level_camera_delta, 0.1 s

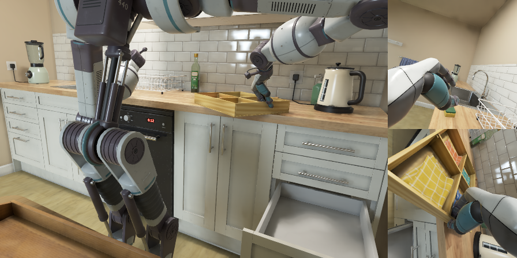R 349 171 1142, 52 85 0, -21 13 97, 2, tips 22 46 153, 29 67 155, 6 70 154. L -453 1 1629, -21 41 89, 85 52 -4, 30, tips 22 -33 153, 30 -83 155, 6 -83 155. Base. Camera 1128, 1 25 97, 100 -3 0

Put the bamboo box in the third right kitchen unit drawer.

R500499500500501500498t506530487i499484493m500492497 L525515484493505493499t499500500i500500500 B500500500
